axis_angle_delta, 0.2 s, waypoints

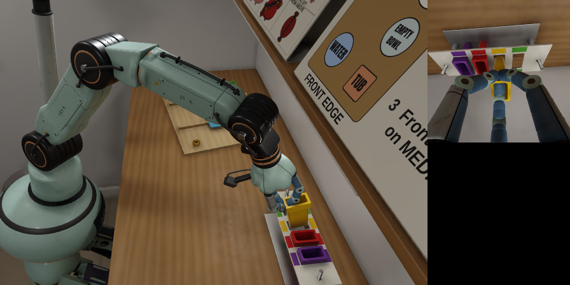R 542 -312 178, 35 -1 -94, 54 82 19, 3, tips 0 -7 146, 7 2 146, -11 8 147. Base. Camera 319 -798 756, 10 78 -62, 99 -13 0

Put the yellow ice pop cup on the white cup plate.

position: 0.3 0.0 -1.5; rotation: 0.12 0.75 -0.66 0.7; gripper: 0.0; thumb: -0.1 0.7 -0.3; index: -1.1 -0.4 -0.7; middle: 1.4 -0.9 -0.8
base: 0.0 0.0 0.0
